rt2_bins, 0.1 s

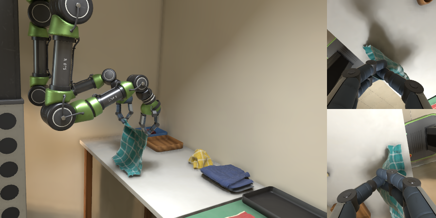R 436 -192 1007, 2 12 -99, -97 23 1, 0, tips 0 -3 145, 12 0 146, -12 2 147. L 434 40 1006, 2 -16 -99, 73 -68 12, 0, tips 0 -1 144, 12 1 145, -12 -5 147. Base. Camera -226 -1282 1376, 55 81 -20, 83 -55 6

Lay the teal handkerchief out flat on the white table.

0 133 128 124 127 128 128 255 128 128 128 128 128 128 128 128 128 133 128 124 129 128 129 255 128 128 128 128 128 128 128 128 128 128 128 128
